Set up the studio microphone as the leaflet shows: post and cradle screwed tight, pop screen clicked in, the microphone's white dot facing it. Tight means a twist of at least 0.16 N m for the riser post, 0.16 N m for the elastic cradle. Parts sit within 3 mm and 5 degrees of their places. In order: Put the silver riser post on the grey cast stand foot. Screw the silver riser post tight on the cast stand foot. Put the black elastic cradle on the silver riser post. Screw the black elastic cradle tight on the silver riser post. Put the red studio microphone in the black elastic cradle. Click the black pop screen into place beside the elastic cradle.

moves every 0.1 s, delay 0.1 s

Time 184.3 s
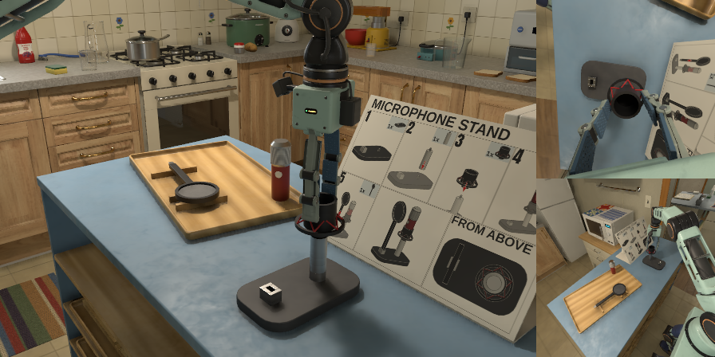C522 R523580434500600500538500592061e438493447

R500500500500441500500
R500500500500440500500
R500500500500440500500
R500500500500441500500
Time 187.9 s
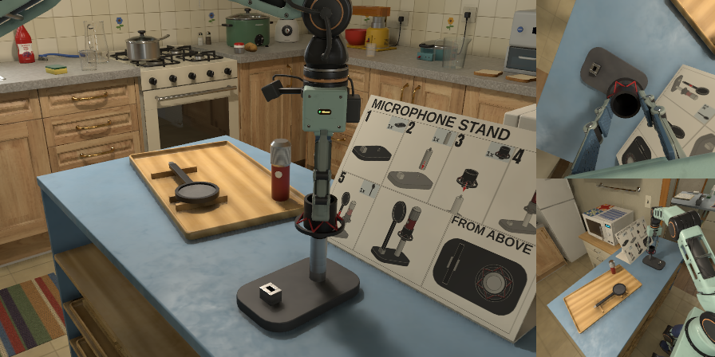C522 R523580434500600500522500598049e438492446

R499501500501560500500
R499501500500559500500
R499501500500559500500
R499501500500559500500
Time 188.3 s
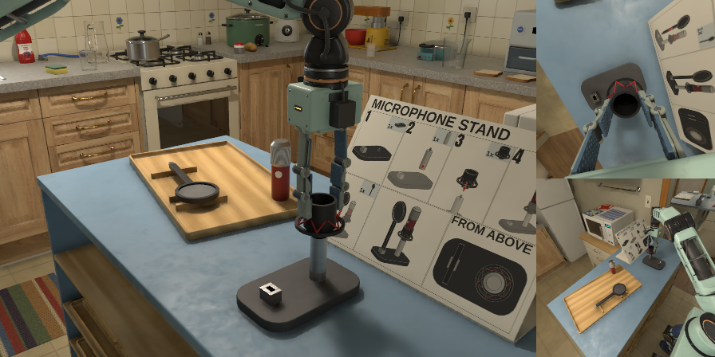C522 R523580434500600500590500544049e438493450

R499501500500560500500
R499501500500559500500
R499501500500559500500
R500501500500560500500
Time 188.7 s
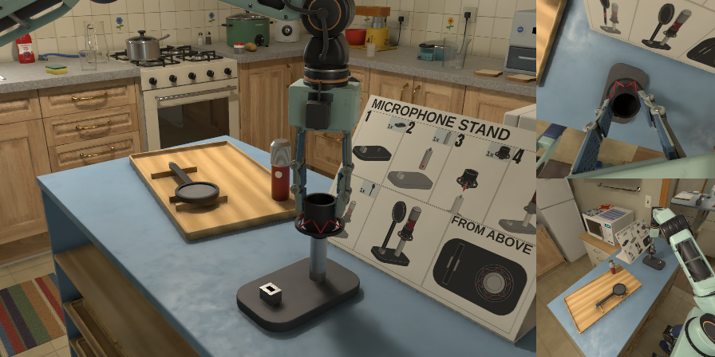C522 R523580434500600500590500456049e439495453

R500501500500559500500
R500501500500559500500
R500501500499560500500
R500501500499546500500
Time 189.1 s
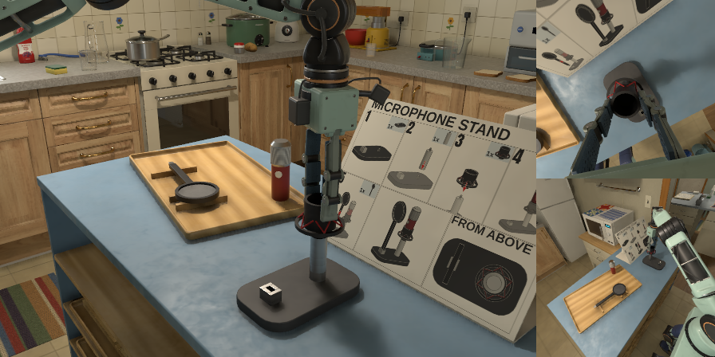C522 R523580434500600500522500403049e440498456

R500501499500522500500
hold
hold
R500501500499500500514
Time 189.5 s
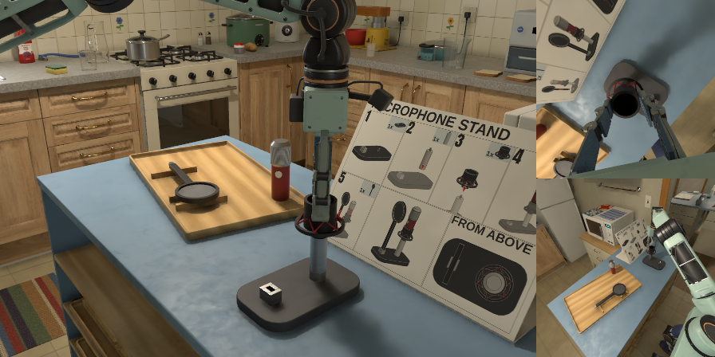C522 R523580434500600501492501400049e440499458

R500501500499500500512
hold
hold
R500499500500496500500
